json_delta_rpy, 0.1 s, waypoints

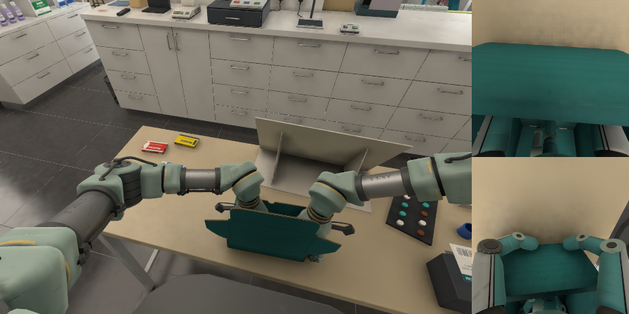R 427 -102 8, -11 7 -99, -88 47 13, 45, tips 0 -29 133, 26 15 133, -28 15 134. L 443 40 0, -4 -17 -98, 82 56 -13, 0, tips 0 8 128, 6 -5 129, -7 -4 130. Base. Camera 104 19 670, 68 16 -71, 23 -97 0

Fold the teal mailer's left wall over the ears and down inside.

{"right": {"position": {"x": 1.3, "y": 0.7, "z": 0.5}, "thumb": {"thumb_x": 0.0, "thumb_y": 0.0, "thumb_z": -0.8}, "index": {"index_x": -0.1, "index_y": -0.1, "index_z": 0.1}, "middle": {"middle_x": 3.1, "middle_y": -0.4, "middle_z": -0.8}}, "left": {"position": {"x": -2.7, "y": 0.2, "z": -7.3}, "rotation": {"roll": -0.1, "pitch": 0.6, "yaw": 0.0}, "thumb": {"thumb_x": 0.0, "thumb_y": 0.3, "thumb_z": 1.8}, "index": {"index_x": -1.9, "index_y": 2.2, "index_z": -1.2}, "middle": {"middle_x": 2.2, "middle_y": 1.3, "middle_z": -1.1}}, "base": {"forward": 0.0, "left": 0.1, "turn_left": 0.0}}
